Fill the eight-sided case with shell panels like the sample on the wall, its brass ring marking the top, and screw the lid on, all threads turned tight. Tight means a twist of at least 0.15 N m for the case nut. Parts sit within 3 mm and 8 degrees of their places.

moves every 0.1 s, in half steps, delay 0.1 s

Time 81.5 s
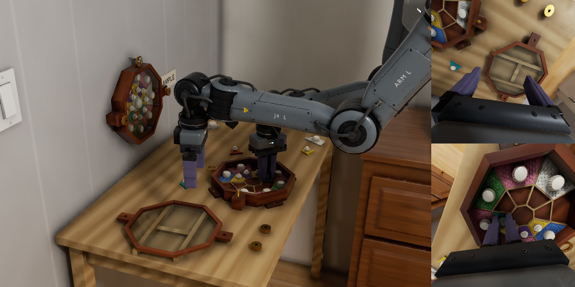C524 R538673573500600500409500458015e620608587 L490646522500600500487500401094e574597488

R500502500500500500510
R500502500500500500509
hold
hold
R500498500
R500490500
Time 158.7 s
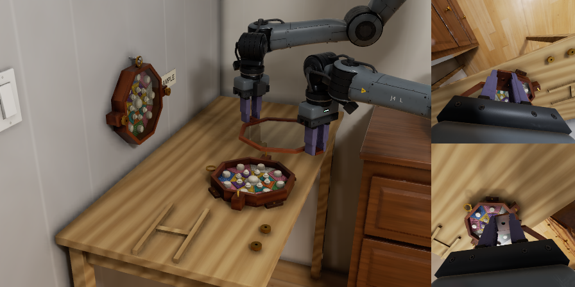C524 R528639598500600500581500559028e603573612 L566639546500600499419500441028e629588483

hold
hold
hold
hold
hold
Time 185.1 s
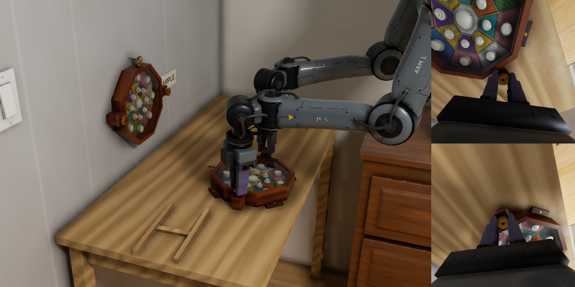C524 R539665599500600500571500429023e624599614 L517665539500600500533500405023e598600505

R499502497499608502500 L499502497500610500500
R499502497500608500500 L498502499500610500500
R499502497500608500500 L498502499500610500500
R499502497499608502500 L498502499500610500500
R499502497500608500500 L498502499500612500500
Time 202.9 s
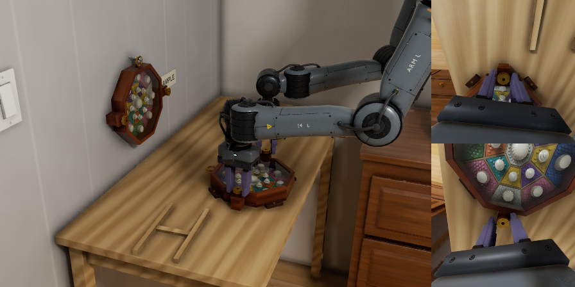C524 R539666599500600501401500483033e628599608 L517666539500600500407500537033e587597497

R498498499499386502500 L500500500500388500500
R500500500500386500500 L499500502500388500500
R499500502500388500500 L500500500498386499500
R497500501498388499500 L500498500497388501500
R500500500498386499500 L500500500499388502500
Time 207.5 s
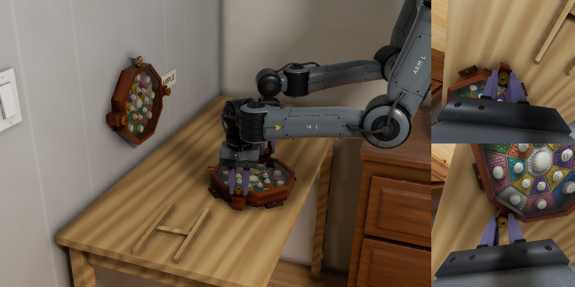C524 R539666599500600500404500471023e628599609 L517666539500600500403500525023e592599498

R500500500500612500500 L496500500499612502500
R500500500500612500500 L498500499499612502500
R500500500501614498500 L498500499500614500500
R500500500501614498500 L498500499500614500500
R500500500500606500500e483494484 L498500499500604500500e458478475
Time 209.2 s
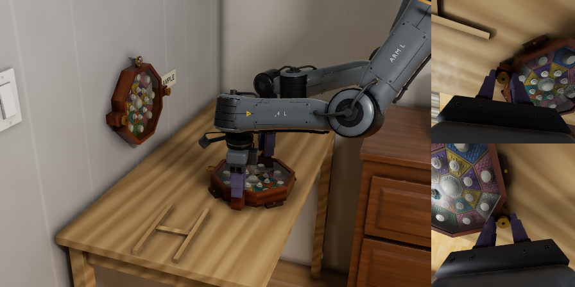C524 R539666599500600500464500593033e623598602 L517666539500600500518500598033e573591488

R500500500500408500500 L499498502500408500500
R502500501500390500500 L501502503500390500500e548524532
R502500501500386500500 L500502500500386500500
R502500501500386500500 L503500499500386500500
R500500500500386500500 L500500500498386499500
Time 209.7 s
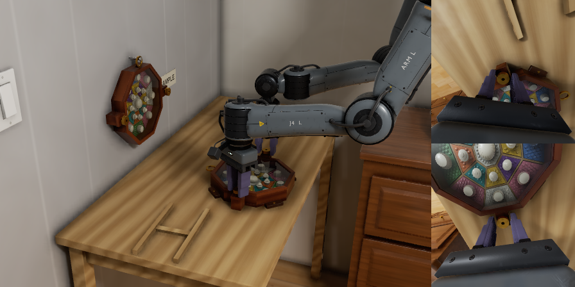C524 R539666599500600500404500527033e627599606 L517666539500600500433500574033e582595495

R498500499500388500500 L500500500498386499500
R499500502498388499500 L500500500499386502500
R500500500498386499500 L500500500499386502500
R501500498500386500500 L500498500499388502500
R497498501500388500500 L500498500499388502500
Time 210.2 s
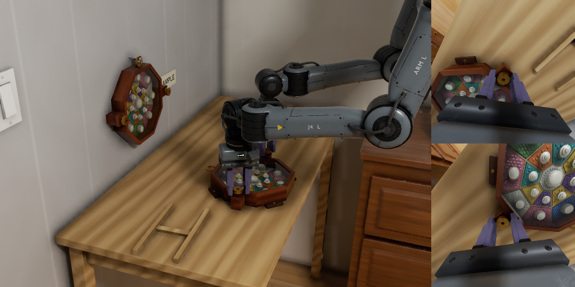C524 R539666599500600501441500419033e628600611 L517665539500600500408500462033e594599499

R497500501498386499500 L500500500500388500500
R500500500498386499500 L500500500500388500500
R502500501500388500500e481494516 L499500502500386500500
R500500500500388500500 L500502500500386500500
R498500499498388499500 L498500499499388502500
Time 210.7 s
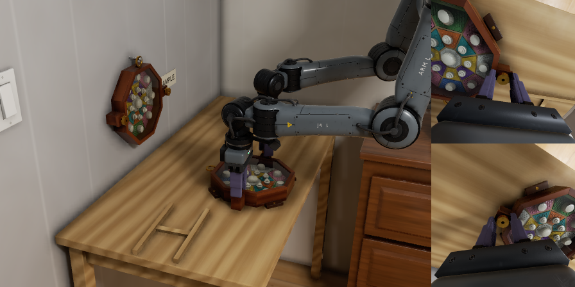C524 R539665599500600501536501407033e625599614 L517666539500600501482501402033e598600501

R498500499498386499500 L498498499497388501500
R502500501500386500500 L500500500500386500500
R500498500500388500500 L499500502500386500500
R500500500501388498500 L502500501500388500500
R497500501500386500500 L498500499500388500500
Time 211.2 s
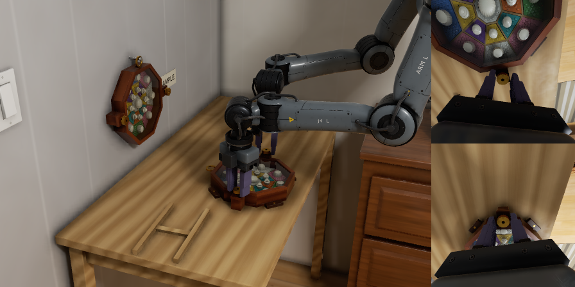C524 R539665599500600500600500490033e616595620 L517665539500600500580500440033e598600504

R500500500498386499500 L500500500500386500500
R502500501501388498500 L499498502498386499500
R500500500500388500500 L500500500498388499500
R498500499498388499500 L498500499500388500500
R499500502501394498493 L500500500500394500493
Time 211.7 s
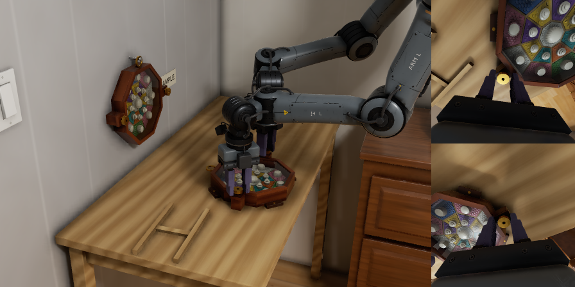C524 R539665599500600500544500590033e604586634 L517665539500600501584500554033e595597513

R500498500500436500500 L500500500498436499500
R501498498498480499500 L501500498498480499500
hold
L500500500500502500493
R499500502500500500493
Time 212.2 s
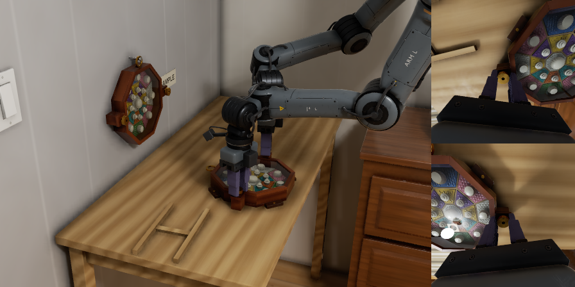C524 R539665599500600500516500599026e602584636 L517665539500600500565500576024e593596517

L499500502500500500493
hold
hold
R500500500500500500493
R500500500500500500504
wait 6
R500500500500546500500e515516484 L499500502500544500500e508508475
R498500499500592500500 L499500502500590500500
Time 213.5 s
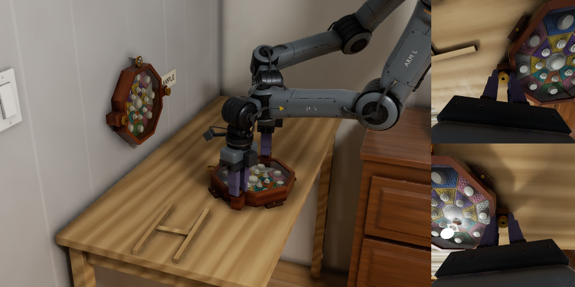C524 R539665599500600500521500598023e602584636 L517665539500600500568500573023e593596517

R498500499500604500500 L502500501500602500500
R498500499500606500500 L501500503500604500500
R498500499500608500500e531526465 L501500503500604500500
R499500497502606501500 L501500503500602500500
R499500497500606500500 L501500503500604500500
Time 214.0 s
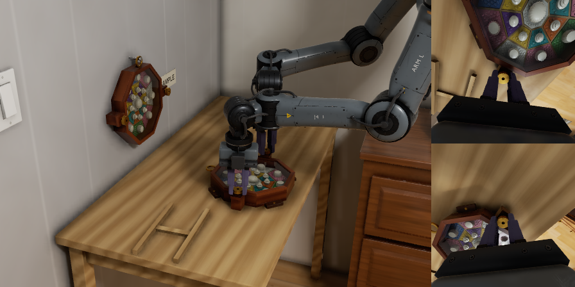C524 R539665599500600500594500534023e609591628 L516665539500600500599500484023e597599507

R497500497499606502500 L501500503501604498500
R497500497499606502500 L501500503501602498500
R497500497499608502500 L502500501500604500500
R497500497499606502500 L502500501500604500500
R499500497499606502500 L502500501500602500500
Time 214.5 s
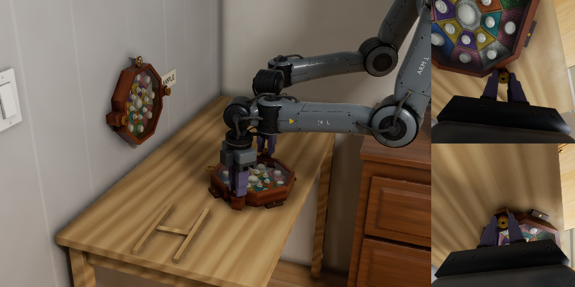C524 R539665599500600501578500437023e619596618 L517665539500600500539500408023e599600503

R499500497499606502500 L502500501500602500500
R499500497499606502500 L500500500500602500500
R499500497499606502500 L500500500500602500500
R499500497499606502500 L500500500500600500500
R499500497499606502500 L498500499500600500500
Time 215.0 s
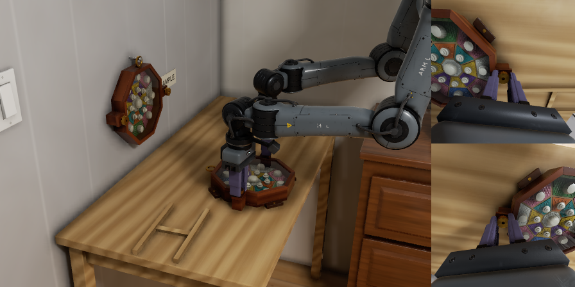C524 R539665599500600500487500401023e626599613 L517665539500600500444500417023e598600500

R499500497500604500500 L498500499500600500500
R498500499500592500500 L498500499500590500500
R498500499500580500500 L498500499500578500500
R498500499501576503500 L501500498498574499500
R498500499501574503500 L503500499498574499504
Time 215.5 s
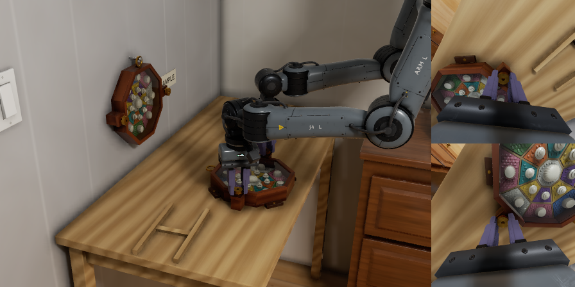C524 R539665599500600500412500453024e628600610 L517665539500600500400500495024e593599499

R499500497500574500504 L502500501500572500500
R499500497500574500500 L502500501500572500500
R498500499499572502500 L500500500500574500500
R498500499499574502500 L500500500501572498500
R498500499502574501500 L500500500501572498500
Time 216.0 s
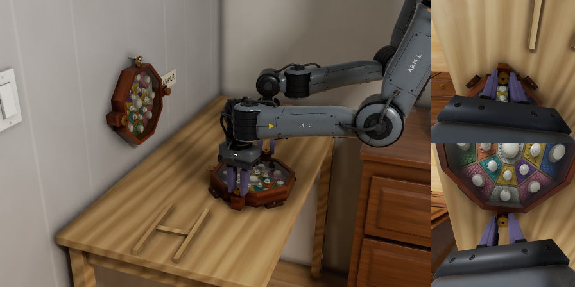C524 R539665599500600499401500514024e628599607 L517665539500600500417500555024e588598497

R498500499503566499500 L500500500500566500500
R497500501500540500500 L499500497500540500500
R497500501500516500500 L500500500500516500500
L500500500
hold
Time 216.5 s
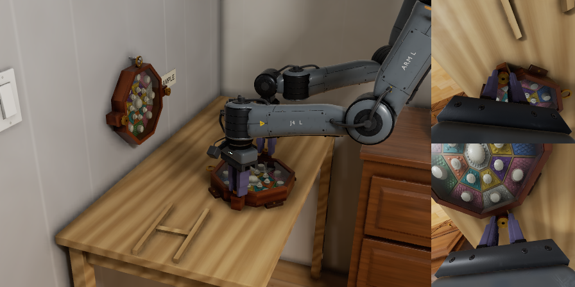C524 R539665599501600500415501552024e626599606 L517665539500600500444500583024e582596495

R499500502499498502512 L500500500500500500512
hold
hold
hold
hold
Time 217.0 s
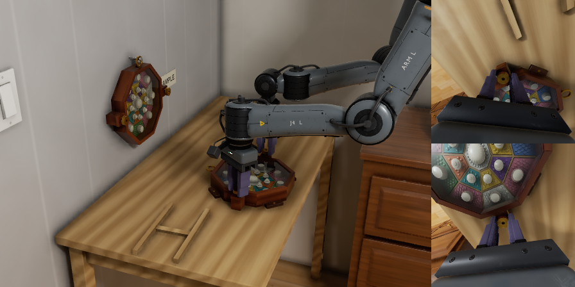C524 R539665599500600499414500552024e626599605 L517665539500600500444500583036e583596495

hold
hold
hold
R500488500 L500488500
R500472500 L499472502
R498452499 L499452504e528508559
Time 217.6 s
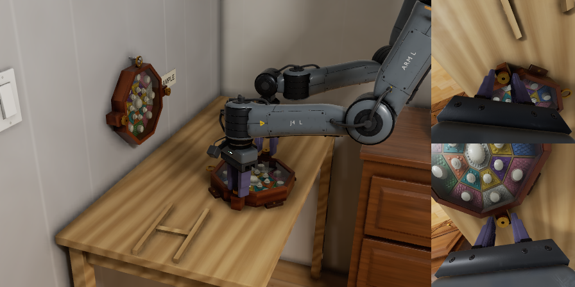C524 R539663599500600500414500551036e627599607 L517663539500600500444500583036e583596497

R500438500 L499436502e544508584
R502438501 L503440499e541500581
R500448500 L503450499e530496559
R499466497 L500466496e518498535
R500482500 L501480498e510498517
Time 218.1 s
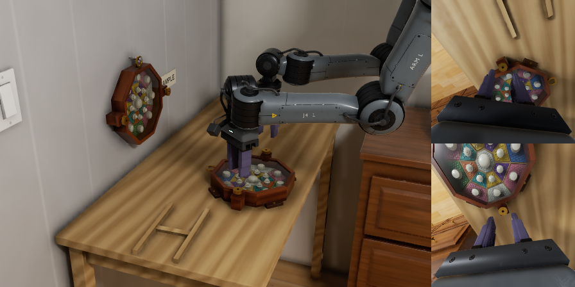C524 R539649599499600500414500551036e626599613 L517650539500600500444500583036e592596514

Le504500506
R500498500 L500498500
hold
hold
hold
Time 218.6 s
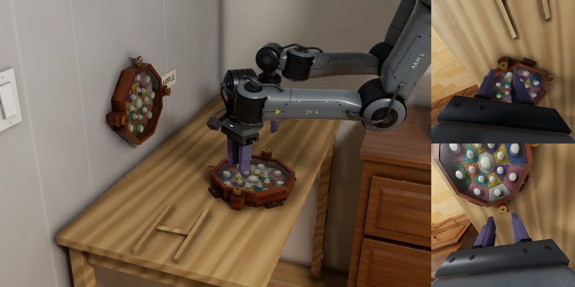C524 R539647599500600500414500551036e625599614 L517647539500600500444500583036e593596516

hold
hold
hold
hold
hold
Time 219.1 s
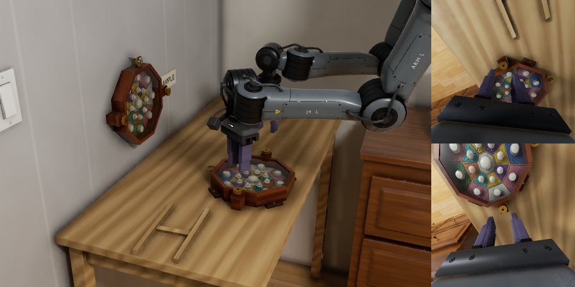C524 R539647599500600500414500551036e625599614 L517647539500600500444500583036e593596516

done
